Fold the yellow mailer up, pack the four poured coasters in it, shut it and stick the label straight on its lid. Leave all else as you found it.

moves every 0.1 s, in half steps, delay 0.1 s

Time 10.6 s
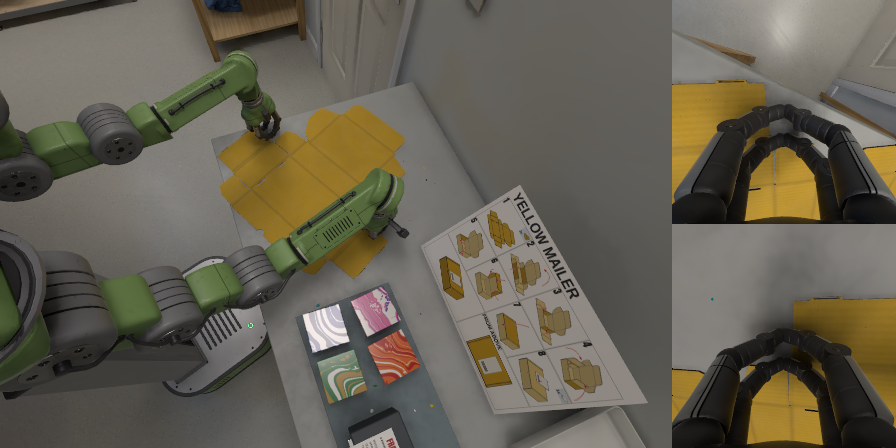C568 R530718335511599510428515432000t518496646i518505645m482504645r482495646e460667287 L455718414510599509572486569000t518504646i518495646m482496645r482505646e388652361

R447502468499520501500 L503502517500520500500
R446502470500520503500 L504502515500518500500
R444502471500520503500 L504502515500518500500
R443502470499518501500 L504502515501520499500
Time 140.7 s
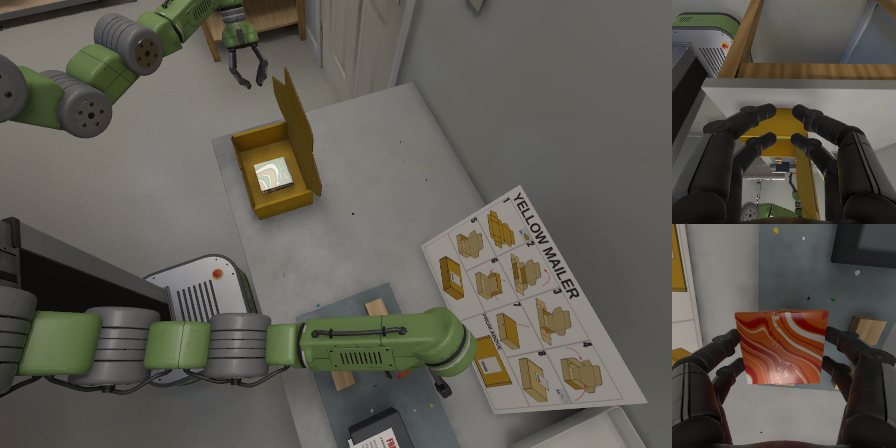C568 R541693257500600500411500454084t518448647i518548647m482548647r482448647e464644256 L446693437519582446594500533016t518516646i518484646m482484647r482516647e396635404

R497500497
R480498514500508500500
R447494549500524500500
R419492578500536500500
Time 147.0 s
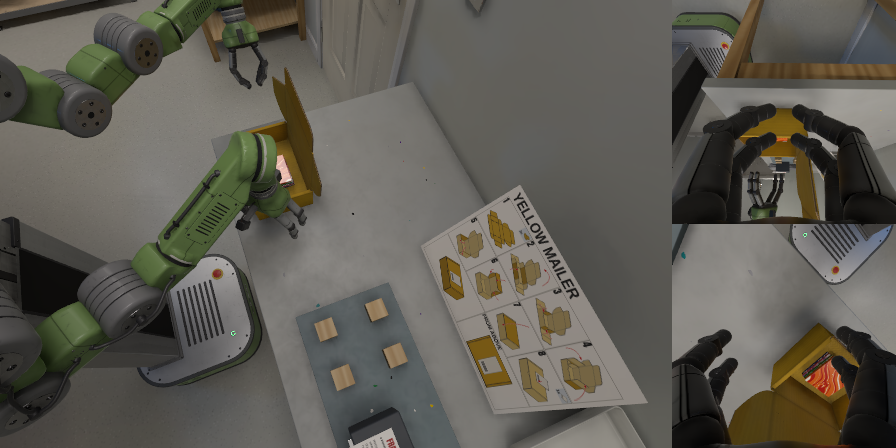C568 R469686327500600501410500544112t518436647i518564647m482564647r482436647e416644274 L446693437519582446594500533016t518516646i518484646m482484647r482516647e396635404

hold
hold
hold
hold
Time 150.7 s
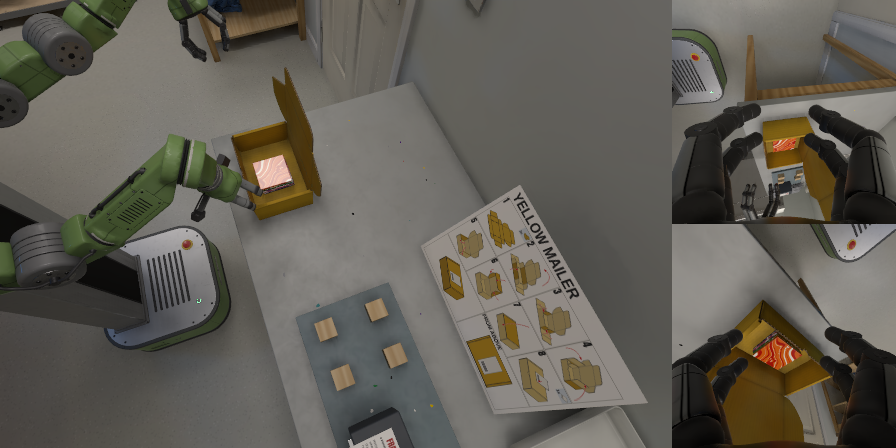C568 R448685342509594534406496535083t518449647i518548647m482546647r482452647e375653294 L425671443534591478590475535056t518536646i518465646m482465646r482535647e353642406

R553496443535488487500t500506500i500489500m500488500r500511500 L544418406534492485500
R553496440535490487500t500508500i500488500m500495500r500511500 L542418405532492484500
R553496440535490487500t500509500i500495500m500495500r500505500 L541418403532492484500
R556496443534488488500t500509500i500495500m500496500r500505500 L545424405529492487500
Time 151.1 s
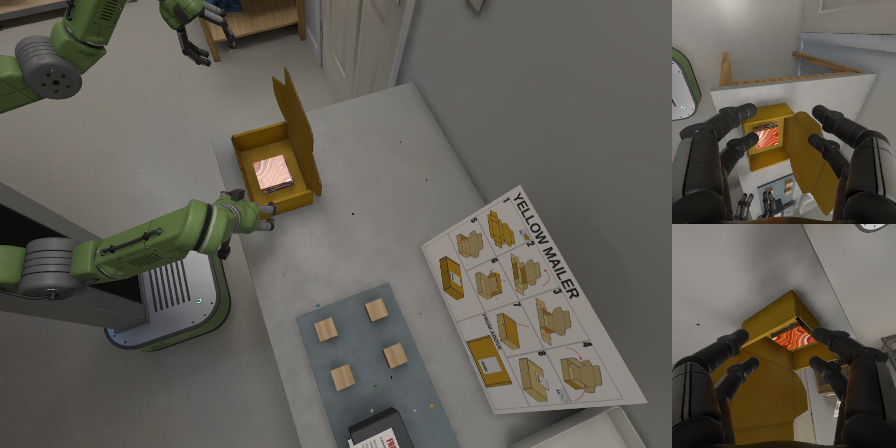C568 R459684330513581558403497526061t518459647i518536647m482537647r482464647e378657289 L434654424544590504584457532058t518537646i518463646m482463647r482537647e352644393

R559494448534486488500t500501500m500497500 L554432404524494490500
R565488465528486491500t500508499i500483497m500485497r500517497 L569450408
R568478488520482494500t500503500i500499500m500499500r500501500 L582466412500500500500
R568470510510480498500t500507499i500493498m500493498r500507498 L589480417492500503500
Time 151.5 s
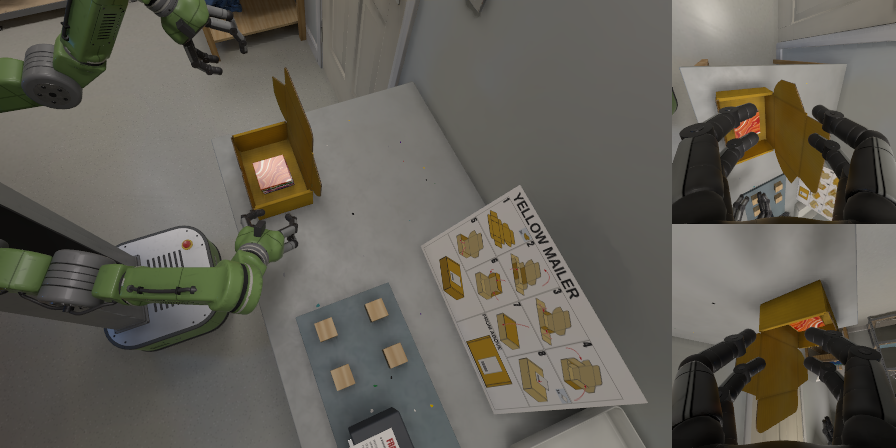C568 R473681323509566575401498513044t518466646i518526646m482527645r482474646e393655284 L449643405547587514582451530058t518537646i518463646m482463647r482537647e362639387

R565468527501480501500t500501500i500507501m500506501r500493501 L591484418489500506500
R561466534499480501500 L591484418487502507500
R559464537497480503500 L591484418486502506500
R559464537497480503500 L591486418486502506500
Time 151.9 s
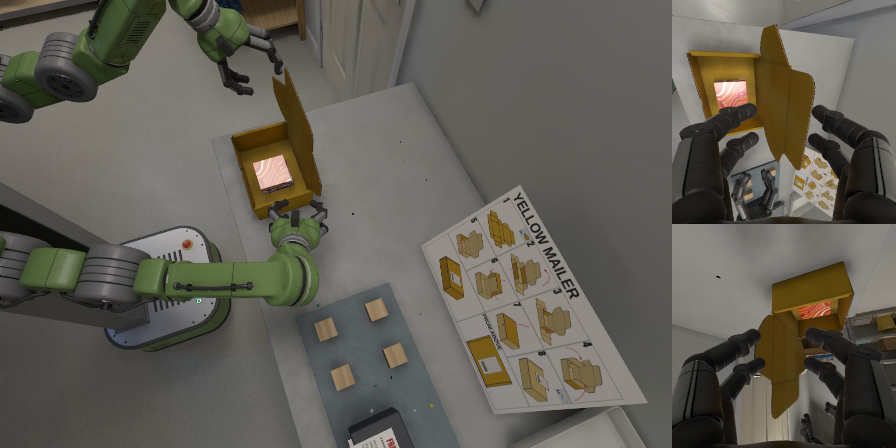C568 R487674329495565576400496497049t518468646i518532647m482532646r482468647e413644285 L469640387542590507584458533058t518537646i518463646m482463647r482537647e379627382

R559464540496480501500 L592486417487502504500
R543472530497486500500 L567488440490500502500
L528492474
Re509516503
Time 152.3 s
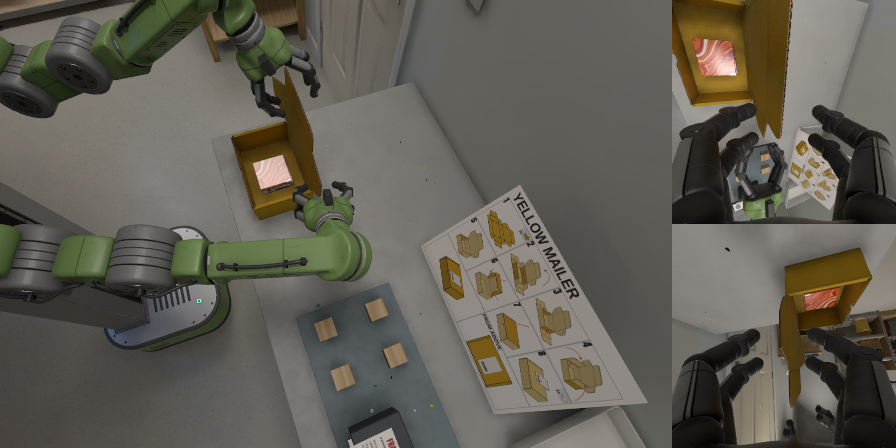C568 R497669335486566574401494487049t518467646i518533647m482533646r482467647e427633288 L484638374539592502586463536058t518537646i518463646m482463647r482537647e391618377

hold
R494496503
L500502503
hold
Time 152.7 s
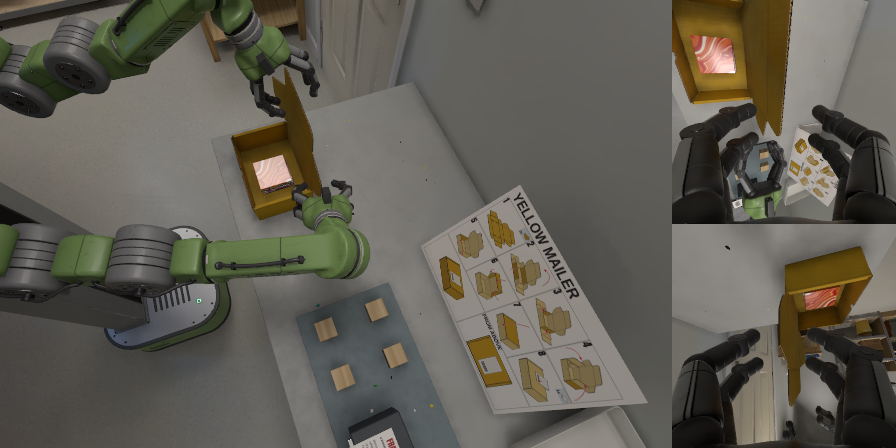C568 R496669335487566574401495487049t518467646i518533647m482533646r482467647e427635288 L483638374540592501585462536058t518537646i518463646m482463647r482537647e391618377

hold
hold
R493496502
R490496504 L490496504
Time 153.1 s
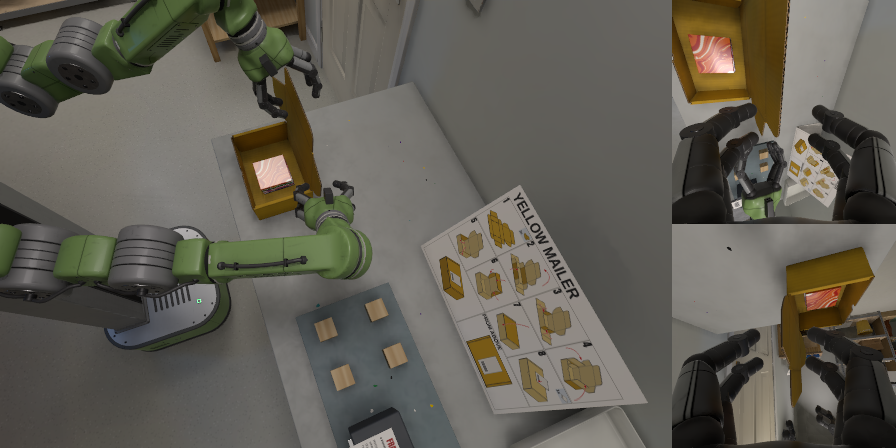C568 R496669335487566574401495487049t518467646i518533647m482533646r482467647e427635288 L483638374540592501585462536058t518537646i518463646m482463647r482537647e391618377

R492496506 L492498506
hold
hold
hold
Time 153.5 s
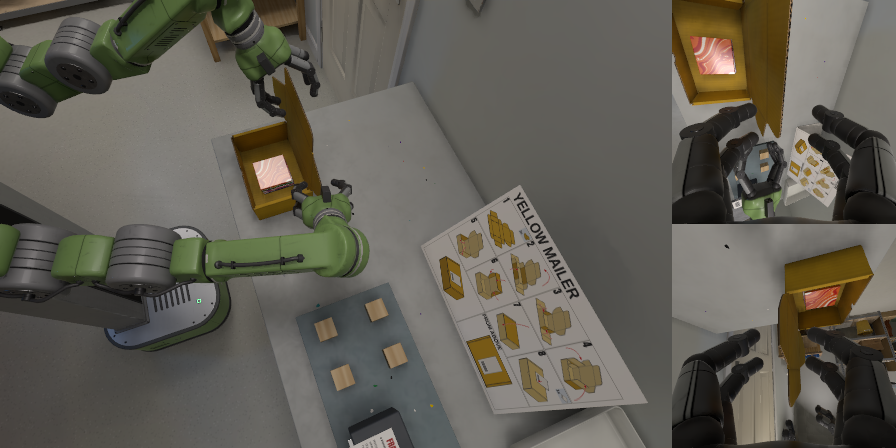C568 R496669336487566574401495487049t518467646i518533647m482533646r482467647e426635289 L483638375540592501585462536058t518537646i518463646m482463647r482537647e390619378

hold
R492514520499500501500t500504500i500495500m500496500r500505500
R489532540t500509500i500490500m500490500r500510500
R489540548t500511500i500488500m500488500r500512500
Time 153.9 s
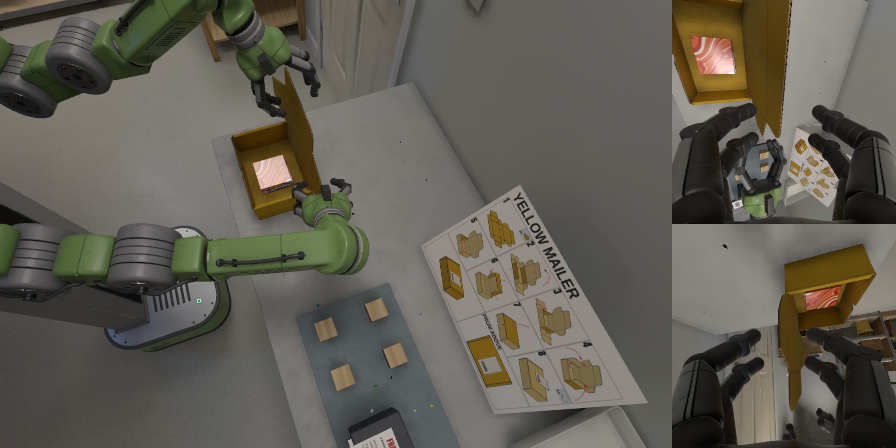C568 R495672340486566574401494487041t518472646i518529647m482529646r482472647e426637291 L483638374540592501585462536058t518537646i518463646m482463647r482537647e390619378

R489536545504498499500t500511500i500488500m500488500r500512500
R481526540511492494500t500503500i500495499m500495499r500505499
R476516533521484490500t500512496i500481493m500482493r500519493
R475506526527482487500t500503500i500497500m500497500r500503500
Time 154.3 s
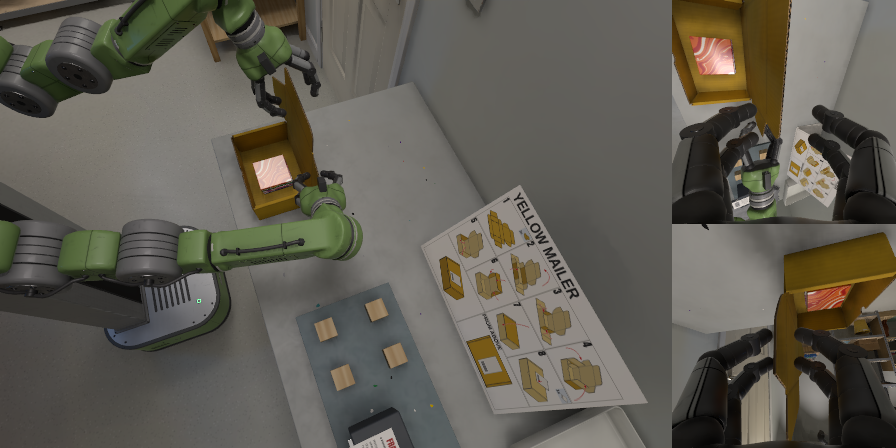C568 R492678348484561578402499481016t518483645i518515645m482515645r482485645e425642293 L483638375540592501585462536058t518537646i518463646m482463647r482537647e390619378

R475500520529482487500t500506498i500491497m500492497r500509497
R475500517528482485500t500512495i500482491m500482492r500519491 L496498501
R475502517528484485500t500516492i500477487m500477488r500525486
R471502519529486484500t500505498i500491496m500492497r500511495
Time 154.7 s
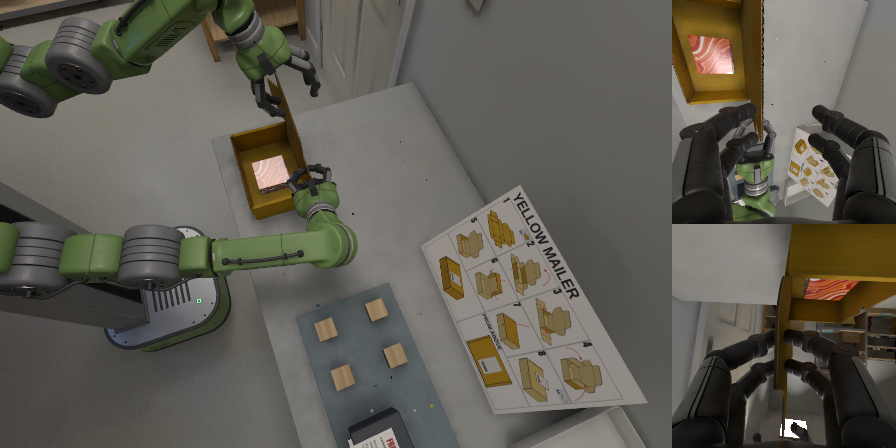C568 R487679352479546586406514470000t518492642i518505641m482505641r482492643e423647293 L483638374540592501585462536058t518537646i518463646m482463647r482537647e390619378

R469502517531488483500t500498501i500500501m500501501r500504499
R468504516532492484500t500496502i500502502m500503501r500502499
R468504513531494485500t500496502i500504503m500505502r500502499
R479502507521496490500t500496502i500504502m500505502r500501500
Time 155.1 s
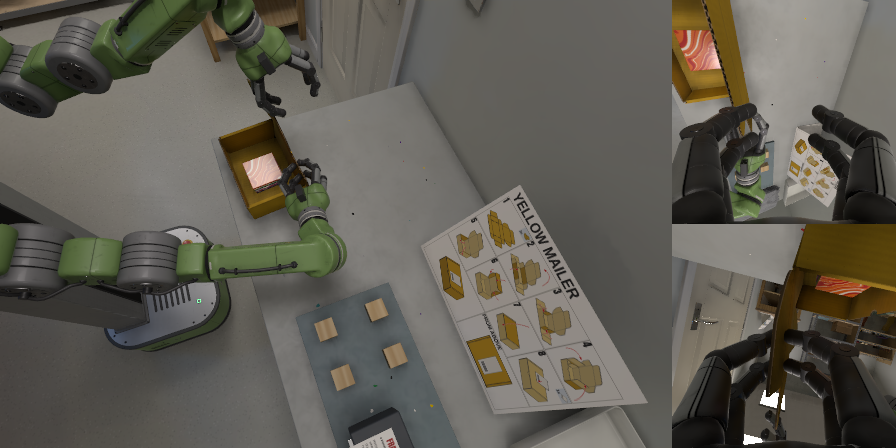C568 R481679356478529593410531469005t518488644i518509644m482508643r482488645e418654292 L483638375540592501585462536058t518537646i518463646m482463647r482537647e390619378

Rt500496502i500508503m500508503r500495502
Ri500508503m500506503r500495502
Ri500506502
R496498501i500501501m500502501r500499501
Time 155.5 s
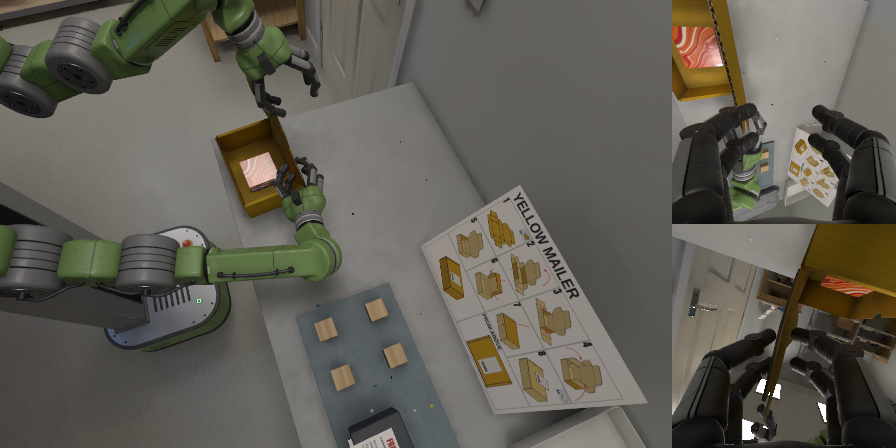C568 R481679356477525594411534469017t518484646i518517647m482515646r482482647e418655292 L483638375540592501585462536058t518537646i518463646m482463647r482537647e390619378

hold
R497498503497498503500i500498499m500499500r500502499
R501496504493496516500t500503499i500493497m500494498r500509497
R507496507488494527500t500507497i500488495m500488495r500515494
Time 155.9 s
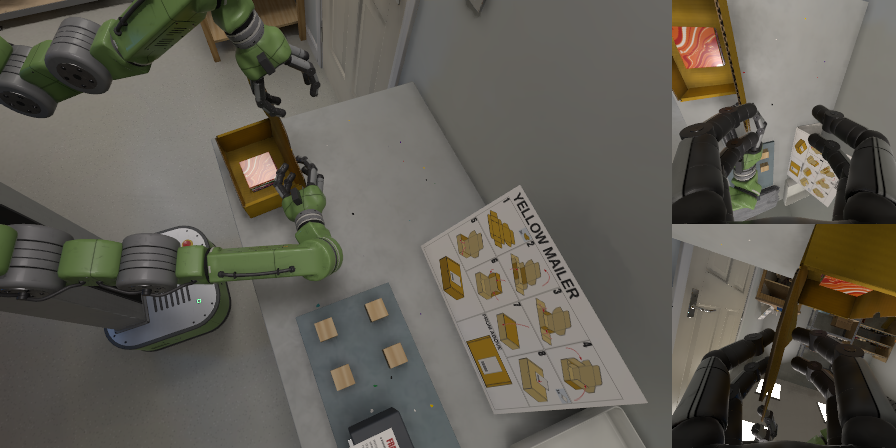C568 R481679356475526593410529467014t518485646i518515646m482514646r482483647e420653292 L482638374540592501585462536058t518537646i518463646m482463647r482537647e390619378

R510496507485492533500t500510496i500485494m500485494r500518493
R511496508486492534500t500497502i500505502m500505502r500498501
R507494513488492530500t500494503i500508503m500511504r500494502
R499492521489494523500t500493503i500510504m500512504r500493502
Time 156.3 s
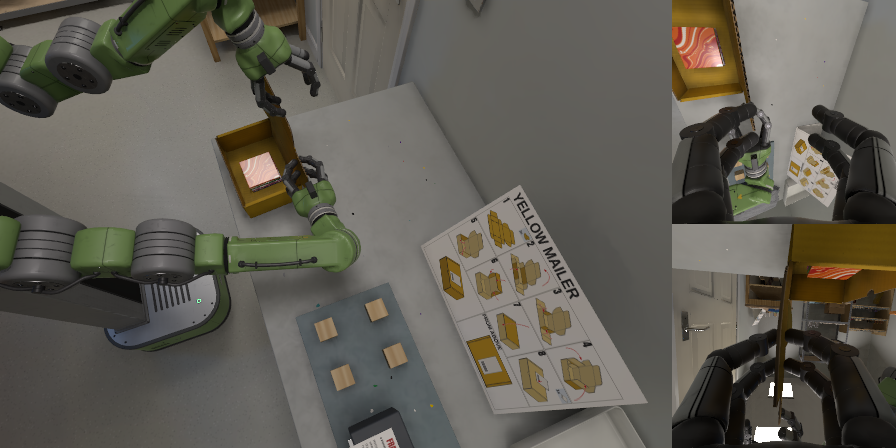C568 R483679358462527589408504460010t518487646i518512645m482511645r482487646e432640295 L483638375540592501585462536058t518537646i518463646m482463647r482537647e390619378

R486490531493496513500t500498501i500504502m500505502r500497501
R479492536i500501500m500501500r500500501
R485494524i500499500m500499500r500501500
Re489530503
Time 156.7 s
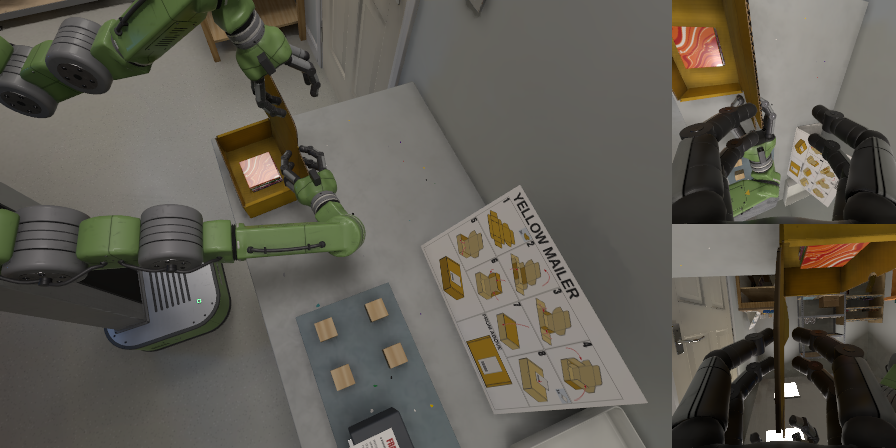C568 R481678364459527587409497458016t518485647i518516647m482516647r482484647e433638299 L482638375540592501585462536058t518537646i518463646m482463647r482537647e390619378

Ri500499500e493526499
R496500499
hold
R494496500499500501500t500504500i500496500m500496500r500504500
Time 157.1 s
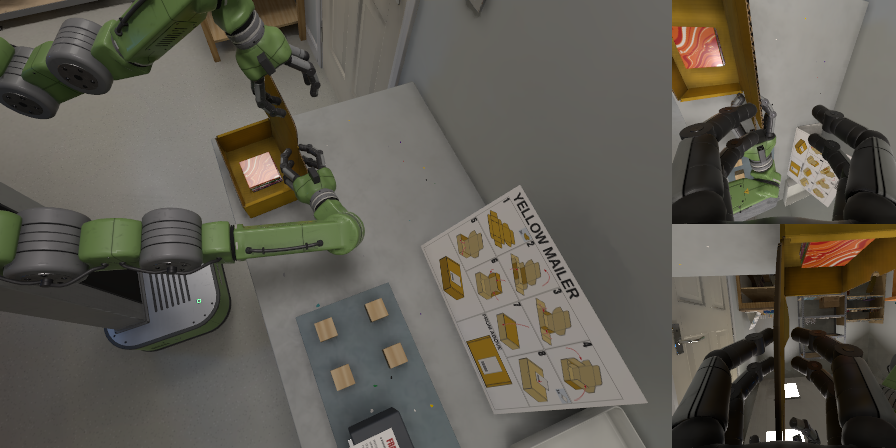C568 R481678364459527587409497459015t518485647i518516647m482516647r482485647e432642299 L483638374540592501585462536058t518537646i518463646m482463647r482537647e390619378

Rt500506500i500494500m500494500r500505500
Rt500506500i500494500m500494500r500505500
Rt500506500i500494500m500494500r500506500
Rt500501500i500494500m500494500r500506500
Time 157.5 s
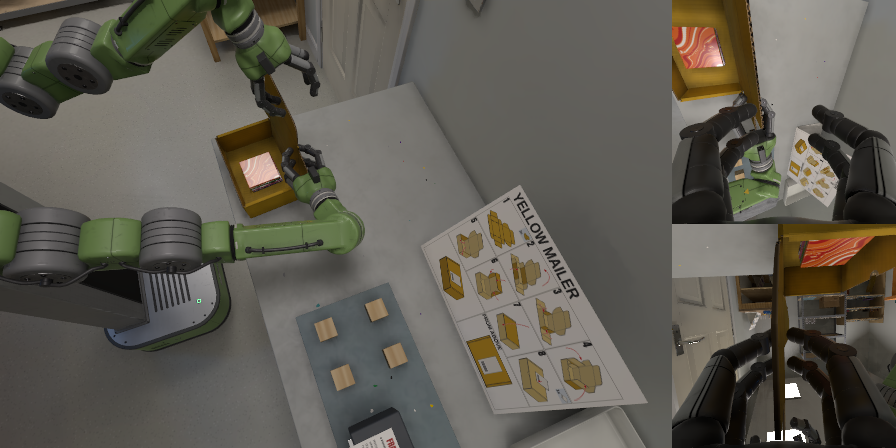C568 R481678364459528587409496459002t518491647i518509647m482509647r482490647e432642299 L483638375540592501585462536058t518537646i518463646m482463647r482537647e390619378

Rm500495500r500506500
Rt500509496i500489495m500489495r500510495
Rt500520490i500474484m500474484r500526484
R496498501t500529482i500462471m500463471r500538471
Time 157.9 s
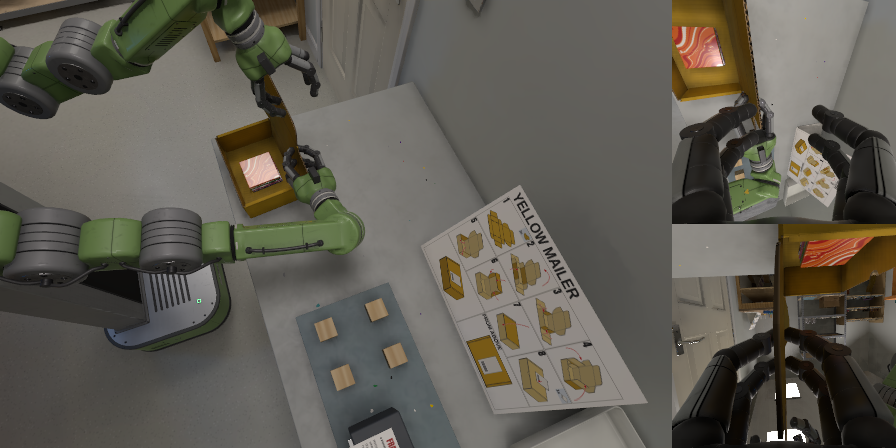C568 R481678364459527587409496459000t518493647i518506647m482506647r482493647e432642299 L483638375540592501585462536058t518537646i518463646m482463647r482537647e390619378

Rt500529481i500462470m500462470r500539470
Ri500462471m500462471r500538472
Rm500463472
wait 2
R494498494506502491500
R491498489508504483500
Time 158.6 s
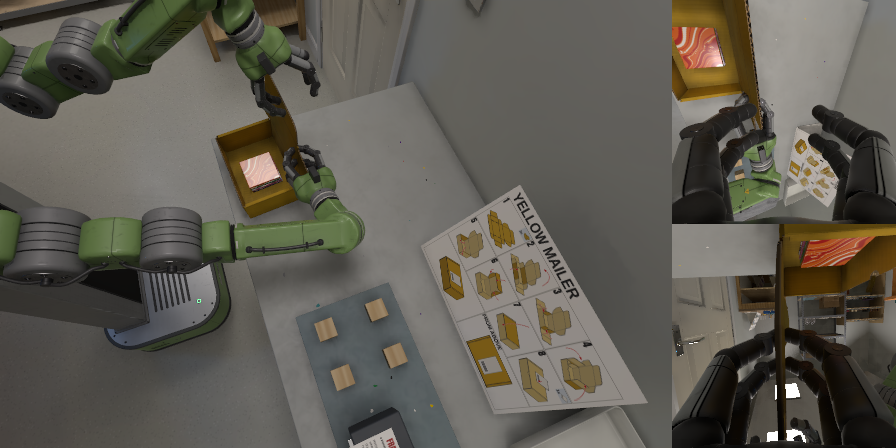C568 R481678364459528587409497459000t518494646i518506646m482506646r482493646e431643298 L483638375540592501585462536058t518537646i518463646m482463647r482537647e390619378

R490498487508506480500
R489498489508506480500
R491500489508504480500
R493502490508504480500
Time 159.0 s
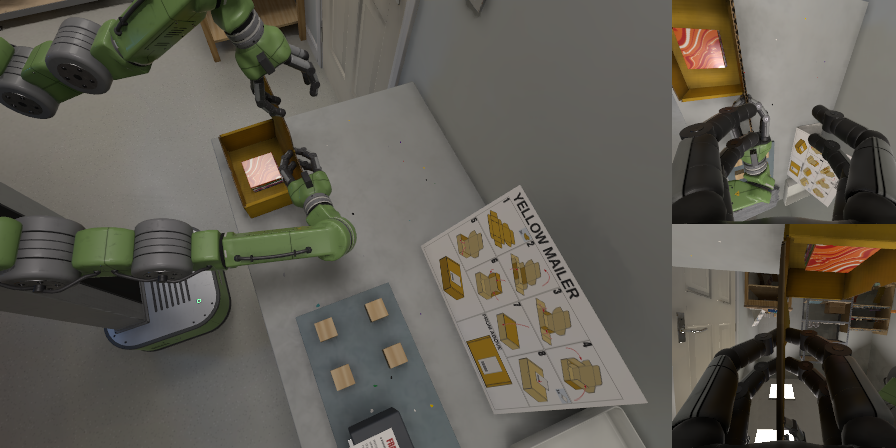C568 R480678362467528590408512463000t518494646i518507646m482505646r482493646e424651296 L482638375540592501585462536058t518537646i518463646m482463647r482537647e390619378

R493502490508504480500
R491504492508504480500
R493506490510506479500t500526483m500464473r500538472
R493506490508504480500
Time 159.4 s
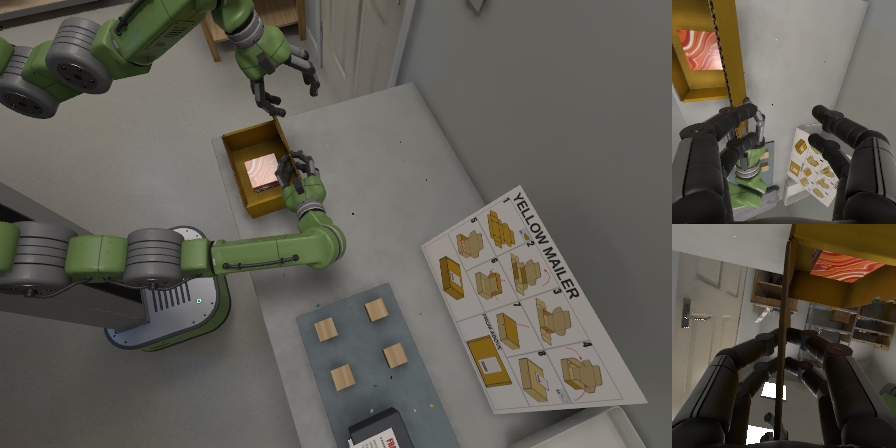C568 R479678360474527593409526467000t518495645i518508647m482505646r482492646e418657294 L482638375540592501585462536058t518537646i518463646m482463647r482537647e391619378

R494506494505502486500
R497504497
hold
hold
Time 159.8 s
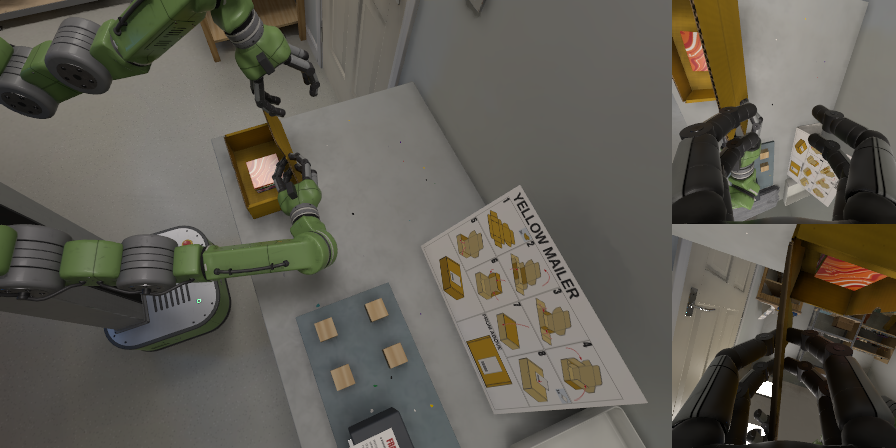C568 R478679359477526594411534469000t518495645i518507646m482504645r482492646e416659293 L482638375540592501585462536058t518537646i518463646m482463647r482537647e391619378

R500504500501500496500 L493508504497500503500
R500504500501500493500 L487518510497500506500
R499506499501500493500 L486524512499498504500
R499506499503500491500m500466475 L489526509500498503500
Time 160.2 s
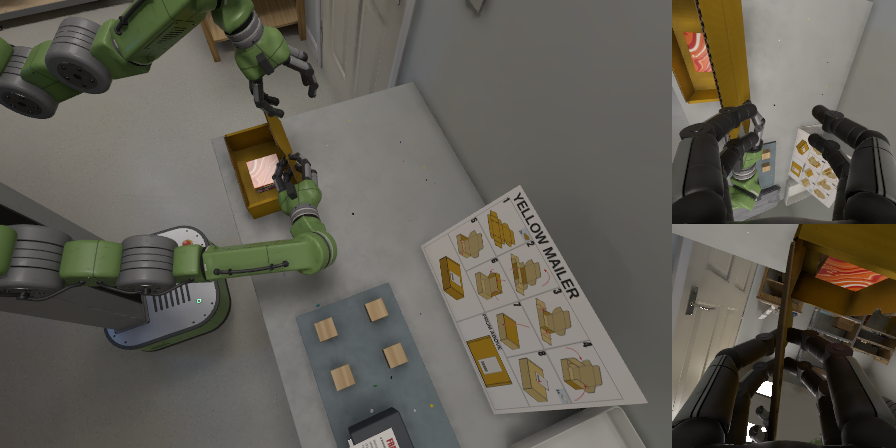C568 R478679359478526594412536470000t518496645i518508647m482504645r482491646e415660293 L481640376538593500586465536058t518537646i518463646m482463647r482537647e390620379

R499506499503500491500 L493528504
R500508500503500491500 L497526503499500501500
R500506500503500491500 L499528501
R499508499501500493500 L499526501
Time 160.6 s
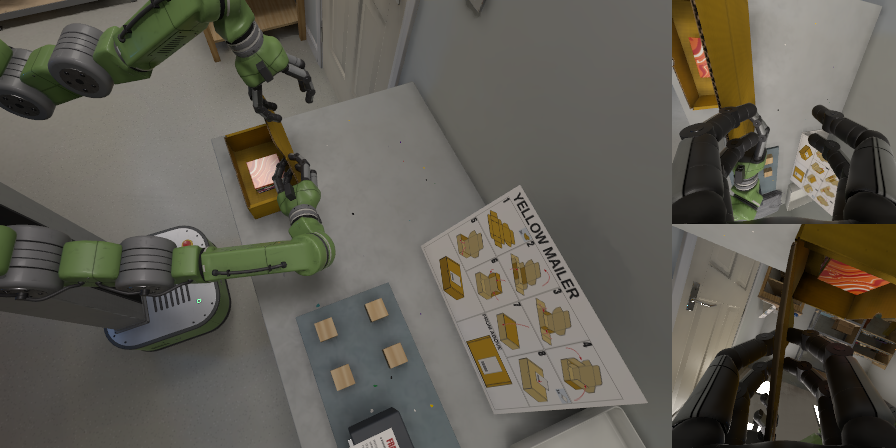C568 R479679359479525595413540471000t518496645i518508647m482503645r482491646e414661293 L480646377537593500586466537058t518537646i518463646m482463647r482537647e388624379

L499518501
hold
R499506501500500497500
hold
hold
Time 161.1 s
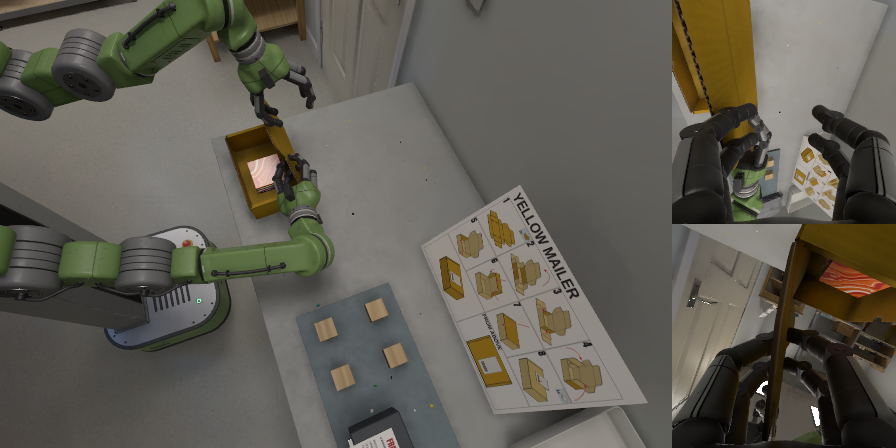C568 R479679359480524595414542471000t518496645i518508646m482503645r482491646e414661293 L480649377537593500586466537058t518537646i518463646m482463647r482537647e388625379

hold
hold
L500500500
L503500500
Rt500525484i500459470m500467476r500540471
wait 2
L476504490501498501500
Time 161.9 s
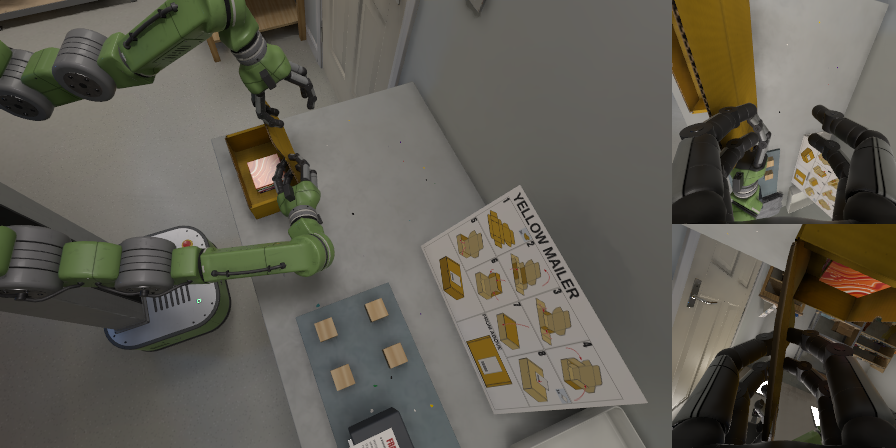C568 R479679359480524595414542471000t518496645i518508646m482504645r482491646e414661293 L480649377536593500586466537058t518537646i518463646m482463647r482537647e388625379

L454508481503496506500
L446516478502498510500
R497504500r500540470 L449524481500500517500i500497500
R500502500500500500500t500526483i500459469r500539471 L456538482503500525500
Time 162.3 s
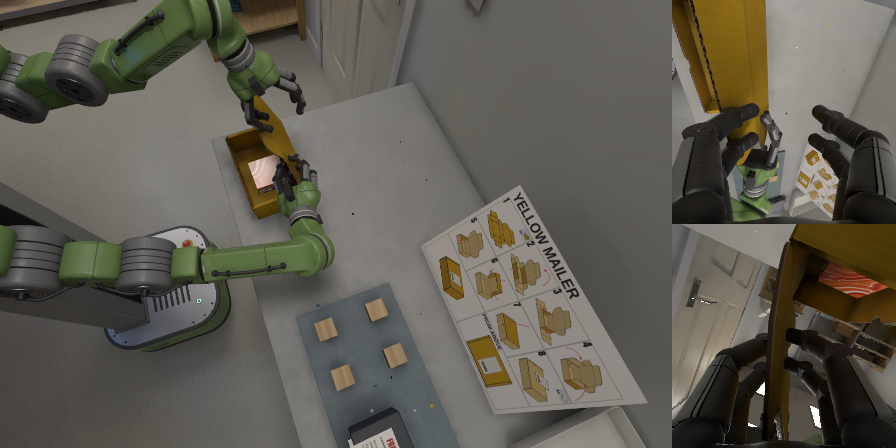C568 R478680359480525595415543471000t518495646i518507646m482506646r482493646e414661293 L472652373532595501587470538054t518537646i518467646m482463647r482537647e383627377

L467548485506500531500i500493501
R501498501r500536473 L480554489502502533500i500493501
L491558494498502534500i500493501
Re503496500 L499560501492500534500m500496501e551488505
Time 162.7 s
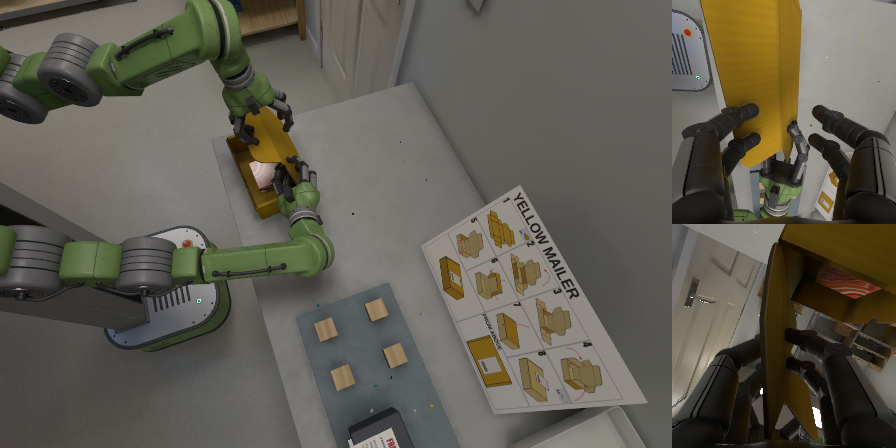C568 R478680359479524595415543470000t518494646i518506646m482507646r482495645e414661293 L466661370511599503592489537056t518537646i518465646m482465646r482537647e387622375

L506560506488500533500i500493501e558492512
Re503494500 L511556508486500531500i500493501e567488515
Re503494500 L514546508488500530500i500495501m500498500e570484514
L507528507492500517500i500500499e545488511
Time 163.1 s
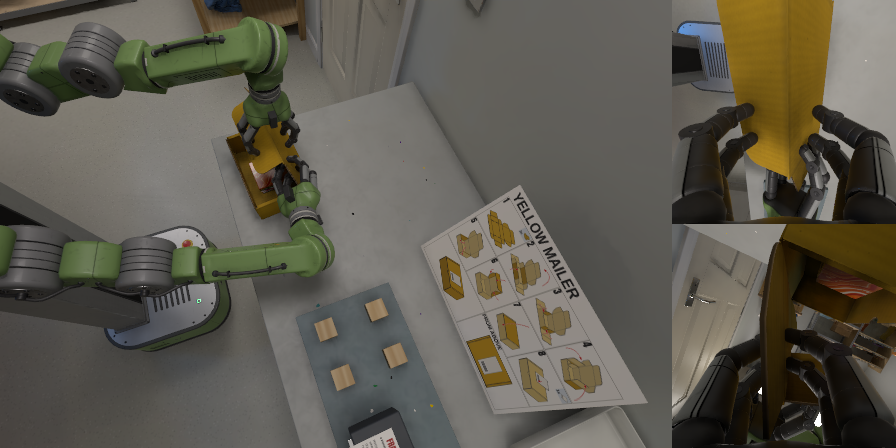C568 R478680359479524595415543470000t518494646i518506646m482507646r482494645e414660293 L467673370485599495592515536063t518537646i518459647m482461647r482537647e401618378

Re503506500 Li500502500e516500507
Li500503500m500502500
Li500504500
Li500505500m500503500
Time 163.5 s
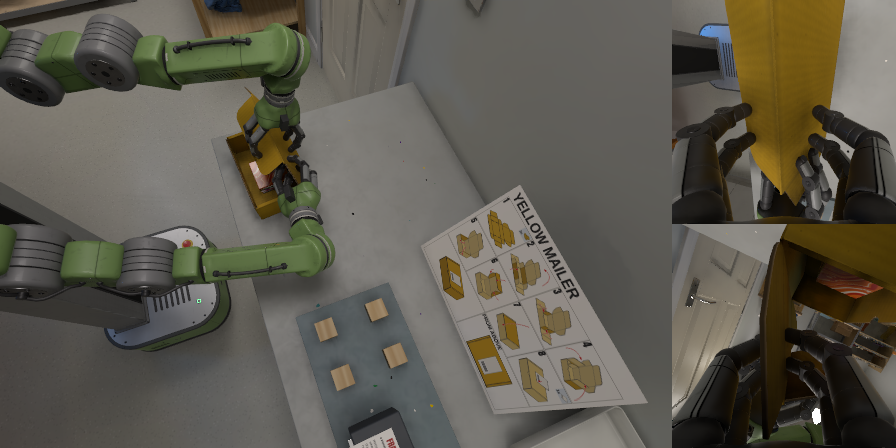C568 R478680359479524595415543470000t518494646i518506646m482507646r482494645e414661293 L467675371480598492591521536063t518537646i518458647m482460646r482537647e402618378

L500502503501500499500i500505500
Li500506500m500503500
R500498500t500527482m500463475r500536474 Lm500504501
Li500506500
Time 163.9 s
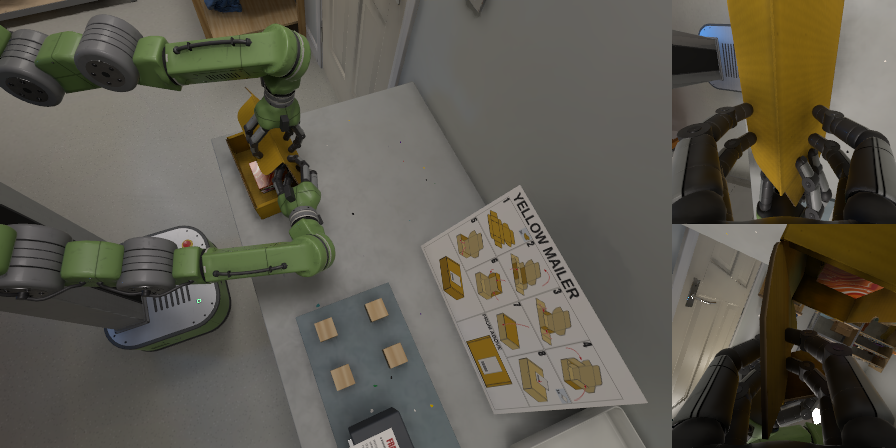C568 R479680359479524595415543471000t518494646i518506646m482506646r482494645e414661293 L468675371480598493591521536062t518537646i518460647m482461646r482537647e403618378

Li500506500
R499500499
Lm500502500
Li500505499
